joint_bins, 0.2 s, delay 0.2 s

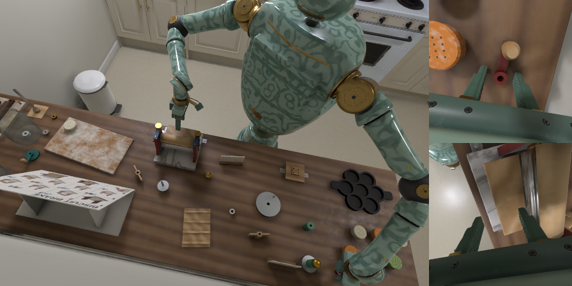R joints 51 54 -74 117 81 -88 -41, 393 -213 118, 18 12 -98, 76 61 21, 59. L joints 29 77 -67 66 102 -59 125, 275 655 16, -6 12 -99, 87 50 0, 44. Torso joints 470. Base. Camera 709 300 1014, -36 -33 -87, -76 64 8

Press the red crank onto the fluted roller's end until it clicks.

128 128 128 128 128 128 128 137 128 129 128 130 128 127 129 0 128 128 128 128
